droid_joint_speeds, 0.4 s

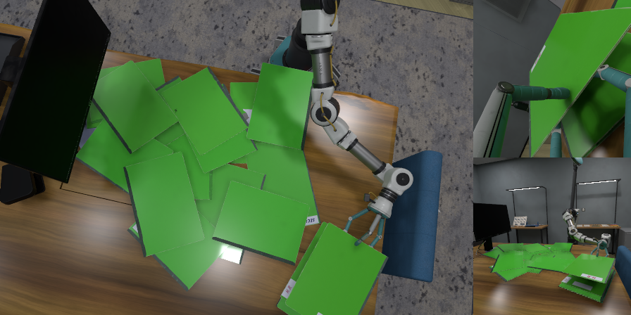R joints 49 39 -32 50 -30 -81 -84, 656 -786 117, 6 -98 -21, -1 21 -98, 62, tips 0 22 184, 34 30 200, -35 29 200. Torso joints 263. Base. Camera 299 -1041 1418, -14 20 -97, 81 58 1

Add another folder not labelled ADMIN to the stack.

[0.09, -0.11, -0.08, -0.41, -0.02, 0.17, 0.19, 0.65, 0.000, 0.000, 0.000, 0.000, 0.000, 0.000, 0.000, 0.000, 0.000, 0.000, -0.001, 0.001, 0.000]
